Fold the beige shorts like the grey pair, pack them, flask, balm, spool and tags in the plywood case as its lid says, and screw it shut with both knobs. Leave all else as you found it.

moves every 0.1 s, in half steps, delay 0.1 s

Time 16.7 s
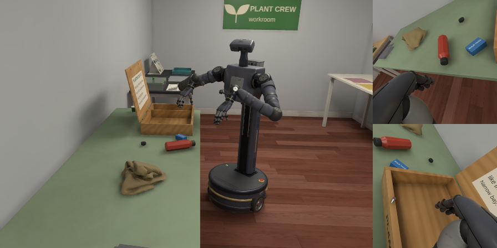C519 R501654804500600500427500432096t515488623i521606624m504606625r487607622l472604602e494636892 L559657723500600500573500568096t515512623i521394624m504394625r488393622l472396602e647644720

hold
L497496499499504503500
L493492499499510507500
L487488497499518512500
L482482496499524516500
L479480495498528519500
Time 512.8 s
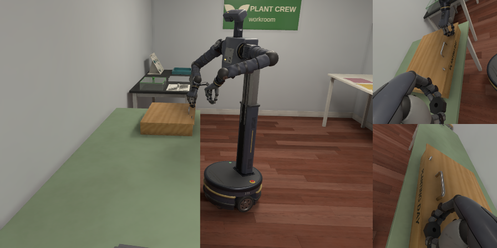C519 R516666847500600499453500412024t513526624i523564626m506566625r490543556l478542551e524602947 L543625728500600500560500420025t515475624i524434625m507434625r490457556l478458551e629553717

R501498502500514500500
hold
hold
R500500500501506502500
R500500500501512502500e501506493
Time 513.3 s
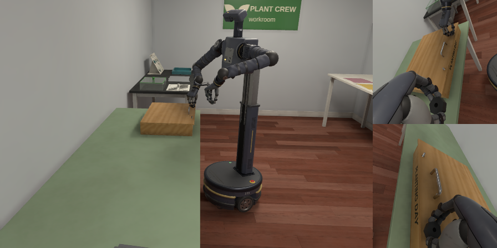C519 R516666847500600499446500416024t512526624i523563626m506566625r490543556l478542551e526603947 L543625728500600500560500420025t515475624i524434625m507434625r490457556l478458551e629553717

R500498500502518499500t512537485
R498498501502522499500
R498500501500524500500
R501500502500526500500
R499498503500526500500
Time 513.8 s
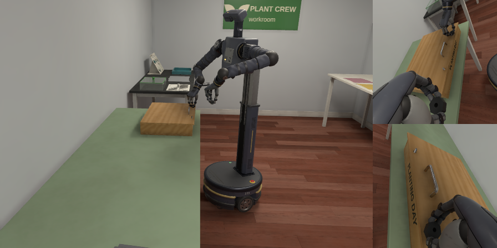C519 R516666846500600500433500426024t510526624i523563625m506567625r490543556l478542551e529607945 L543625728500600500560500420025t515475624i524434625m507434625r490457556l478458551e629553717

R499500503500526500500t516537485m499482492
R496500502500526500500
R497498504500524500500t519537484i497481492m499481492
R497498504502520499500
R499500503503516501500
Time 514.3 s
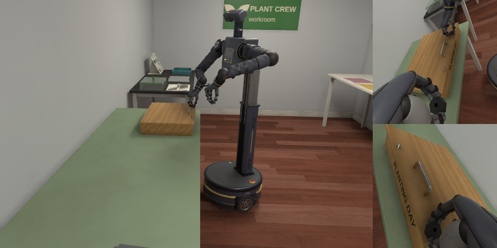C519 R516666846500600499419500442023t509526624i524562625m507567625r490543556l478542551e532612942 L543625728500600500560500420025t515475624i524434625m507434625r490457556l478458551e629553717

R499500503501510502500t519537484
R499498503500506500500
Rt520537484
hold
Rt521537484i496480492
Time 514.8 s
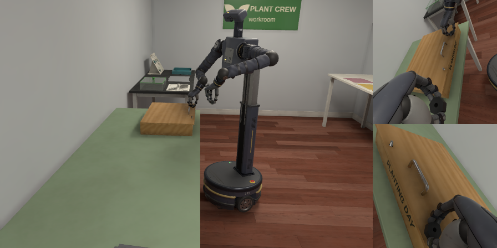C519 R515666846500600500416500446023t509526624i525562625m508567625r490543556l478542551e533613941 L543625728500600500560500420025t515475624i524434625m507434625r490457556l478458551e629553717

R501500502500506500500
R501500502500512500500
R501500502500520500500t520538483i494479491
R500500500500524500500
R500500500502526499500
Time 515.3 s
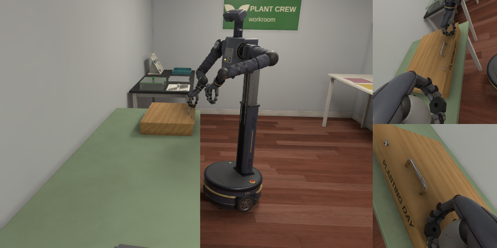C519 R515666846500600499411500454024t511526624i525562625m508567625r490543556l478542551e535616939 L543625728500600500560500420025t515475624i524434625m507434625r490457556l478458551e629553717

R499500503502526499500i496480491m498481491e510518479
R500500504500526500500
R500500504500526500500
R500500504500524500500
R500500504500518500500 Lt501479494
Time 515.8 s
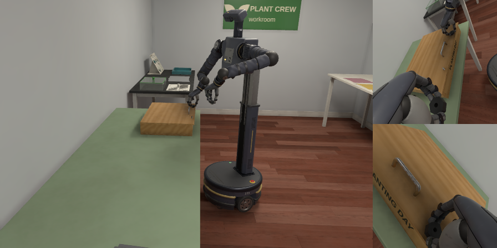C519 R515666846500600499404500472024t511526624i523562625m507567625r490543556l478542551e538620935 L543625728500600500560500420025t515475624i524434625m507434625r490457556l478458551e629553717

R498500505502512499500
hold
hold
R500500504501512502500
R499500503501520502500
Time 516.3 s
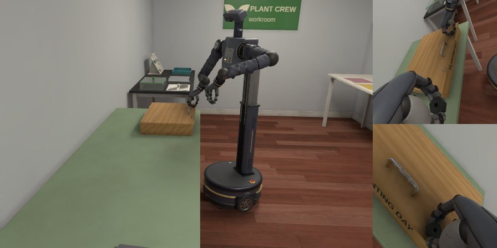C519 R515666846500600500403500477024t511526624i523562625m507568625r490543556l478542551e539621933 L543625728500600500560500420025t515475624i524434625m507434625r490457556l478458551e629553717

R499500503500522500500
R499500503500522500500
R499500503500524500500t521538483i497481492m498479491e507512479
R499500503500524500500
R497498504502522499500
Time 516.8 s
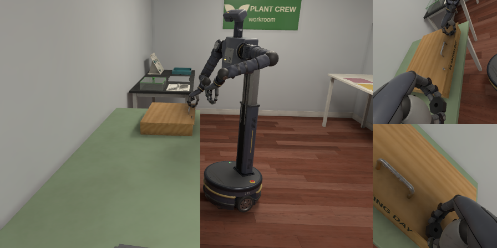C519 R515666846500600499400500493023t507526623i524561625m508568625r490543556l478542551e541624929 L543625728500600500560500420025t515475624i524434625m507434625r490457556l478458551e629553717

R498498505502522499500m497478490
hold
hold
R500500504500506500500
hold
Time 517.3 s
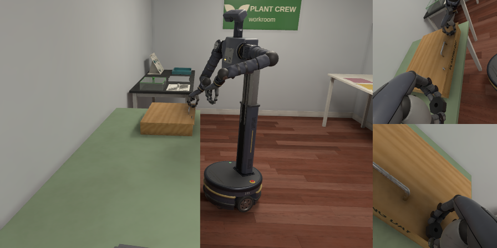C519 R515666845500600500400500502023t506526623i524560625m507568625r490543556l478542551e542625926 L543625728500600500560500420025t515475624i524434625m507434625r490457556l478458551e629553717

R500498504500508500500
R498498505500514500500
R498500505502520499500
R498500505502524499500
R498498505500524500500
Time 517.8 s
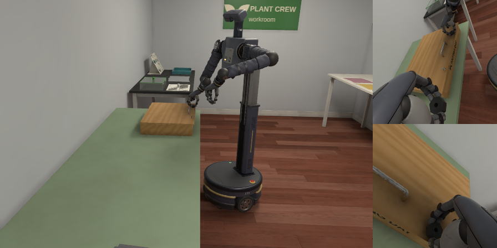C519 R515666845500600500400500510023t505526623i524560625m507568625r490543556l478542551e544627924 L543625728500600500560500420025t515475624i524434625m507434625r490457556l478458551e629553717

R498498505500524500500
R499500507502524499500i497485493m498477489
R505498502500514500500t493518492i499489496m500482493
R506496499500506500500t490510496i499489496
Rt489509497i499488496m501494499
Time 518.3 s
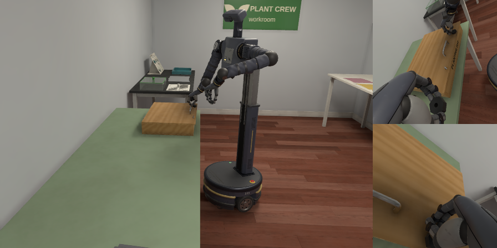C519 R514666846500600500403500525000t531553615i522552622m505552620r490543556l478542551e546628920 L543625728500600500560500420025t515475624i524434625m507434625r490457556l478458551e629553717

Rt490512495i498486495m499491497
hold
Rt490515493i497486494m499490496
Rt490516492i497485493m500489495 Lt502479493i498507498m499513494
R503498501500500500500t489508496i497490496m501493497r500501498l500501499
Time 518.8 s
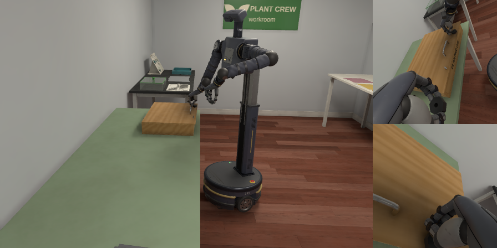C519 R514666846500600500403500526000t531552617i522551624m504550621r490543556l478542551e546628920 L543625728500600500560500420025t515475624i524434625m507434625r490457556l478458551e629553717

Rt488500500i499493499m502497500l500501498
Rt488491503i501497501m503501501r500501498
Rt488484505i503502502m501505503r500501498
Ri501502502r500500502l501499502
Rt491491502r500499504l501498504
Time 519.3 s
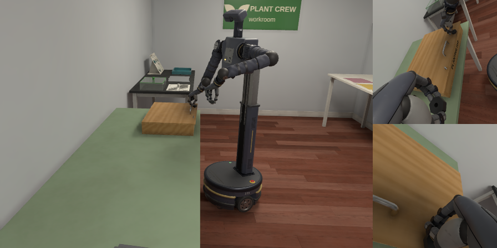C519 R514666846500600500404500526000t524543620i522553626m506553624r490544553l477543549e546628920 L543625728500600500560500420025t516474624i523434625m506434624r490457556l478458551e629553717

R502492499t494501500i499495499m500497499r500498505l501498505
R504474503t497515494i498488495m500490495 Lt500479494m500512495
R504460504500498500500t497517493i498487494r500500501l501500501
R501454506t501524488i498485493m499489494r500501499l500500499
R497458508500488500500t501519491i499486493m499495497r500500499l500500499
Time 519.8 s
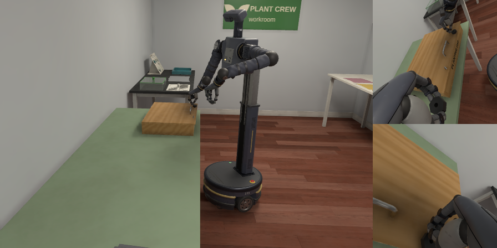C519 R514660847500600500403500526000t519545619i519553626m506547621r490542558l478541553e544628919 L543624728500600500560500420025t516475624i523434625m506434624r490457556l478458551e629553717

R495464512500474500500t499507498i503493496m500502500r500499503l501499502
R495470516500466500500t498489503i506506500m500514504l500499504
R497474521500466500500t497486504i506509502m500513505r500499507l501498504e472470552 Lt499479494
R498478523500466500500t497480504i501512501m500516504r500499505l501498503
R496480522500464500500t498490502i501507501m500507502r500499504l501499503
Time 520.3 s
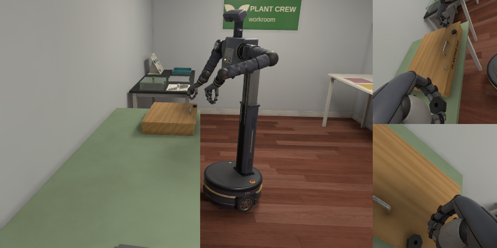C519 R513651851500600500400500501007t516537622i522560626m506557625r490541563l478539557e538621931 L543624728500600500560500420025t516475624i523434625m506434624r490457556l478458551e629553717

R495480521500464500500t499490501i501508499m501509500
R496482520499464498500t500497500i501502499m500503500r500500501
R497484521499466498500t500492500i501507499m500508500
R499484521500466500500t500498500i500502500m500503500
R499486521500464500500t500493501i500507500m500508500l500500501
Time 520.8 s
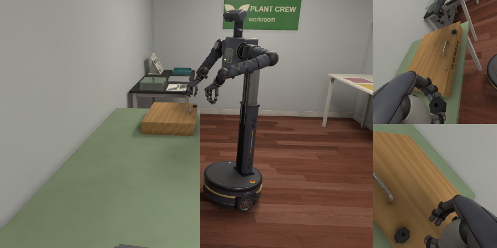C519 R513646856500600500405500469030t515524623i523570626m506568625r490540566l479539559e534611946 L543625728500600500560500420026t515475624i523434625m506434624r490457556l478458551e629553717

R498488519500464500500t500499501i500501500m500502500
R496488520498466501500t500493501i500507500m500508500
R499488521498466501500t500499500i500501500m500502500
R499488521500464500500t500492500i500508500m500508500
R499488521499464498500t500499500i500502500m500502500
